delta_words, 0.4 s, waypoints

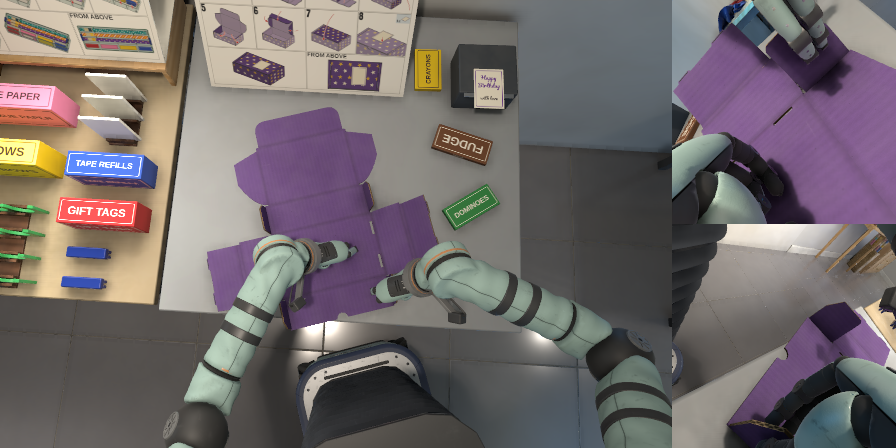R 108 922 42, 14 99 3, -97 14 -19, 8, tips 13 29 105, 18 50 105, 4 50 105. L -5 968 113, 0 100 1, -93 0 -38, 13, tips 12 -20 88, 15 -56 88, 5 -37 61. Base. Camera 1745, 0 98 19, 100 0 0

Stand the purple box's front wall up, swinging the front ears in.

R left 2 up 8 away 12 tipaway 0 close 8t500508499i500493500m500494500 L down 14 near 2 tipaway 0 open 3t501502503i499497503m500500500 B500500501
